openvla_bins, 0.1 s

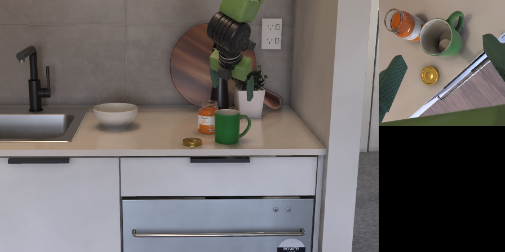R 127 -108 1858, 10 59 80, 85 36 -37, 104. Base. Camera 540, 1 -97 -25

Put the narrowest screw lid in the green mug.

128 127 123 136 121 124 255 128 128 128
